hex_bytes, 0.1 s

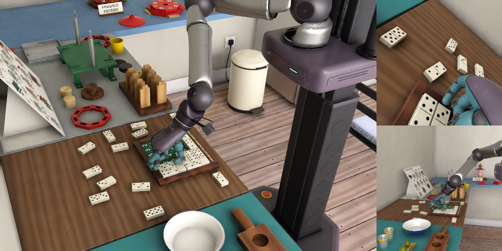R -41 849 967, 0 100 0, -89 0 -46, 31, tips 16 17 108, 16 80 111, 6 45 62, -10 43 56, -22 42 51. Base. Camera 869, 2 58 81, 100 -3 0

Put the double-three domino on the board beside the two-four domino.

8097FF7EF800800800A73800800800800800800800800800800800800800800800800800800
